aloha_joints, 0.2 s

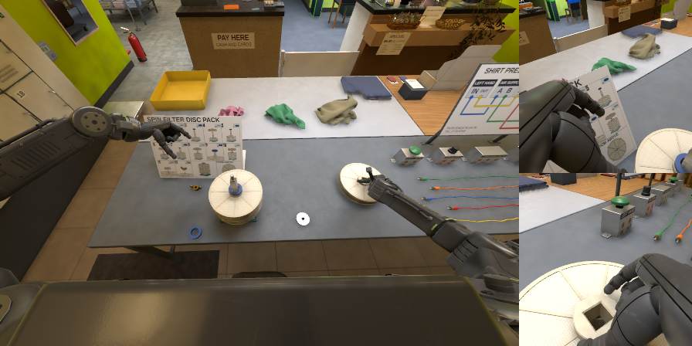R joints 20 55 -49 71 1 -38 139, 536 -494 69, 55 17 -82, 28 -96 -1, 38, tips 13 4 105, 13 73 105, 5 36 62, -8 34 55, -18 33 50. L joints 57 73 -61 106 106 -46 14, 499 236 345, -18 -55 -82, -95 30 1, 51, tips 13 4 105, 12 -82 105, 5 -36 62, -9 -34 56, -18 -33 50. Torso joints 904. Base. Head -1 56. Camera 125 -1 742, 56 -1 -83, -2 -100 0
[0.987, 1.275, -1.070, 1.851, 1.852, -0.797, 0.250, 0.63, 0.013, 0.004, 0.105, 0.012, -0.082, 0.105, 0.005, -0.036, 0.062, -0.009, -0.034, 0.056, -0.018, -0.033, 0.050, 0.354, 0.959, -0.860, 1.239, 0.019, -0.664, 2.434, 0.47, 0.013, 0.004, 0.105, 0.013, 0.073, 0.105, 0.005, 0.036, 0.062, -0.008, 0.034, 0.055, -0.018, 0.033, 0.050, 0.904, 0.000, 0.000, 0.000, -0.015, 0.977]

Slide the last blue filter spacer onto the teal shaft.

[0.986, 1.277, -1.070, 1.853, 1.853, -0.796, 0.250, 0.63, 0.012, 0.004, 0.105, 0.012, -0.082, 0.105, 0.005, -0.037, 0.062, -0.009, -0.034, 0.056, -0.018, -0.033, 0.050, 0.360, 0.930, -0.860, 1.198, -0.001, -0.650, 2.437, 0.40, 0.013, 0.008, 0.105, 0.013, 0.068, 0.105, 0.005, 0.036, 0.061, -0.008, 0.034, 0.055, -0.017, 0.032, 0.050, 0.904, 0.000, 0.000, 0.000, -0.016, 0.976]
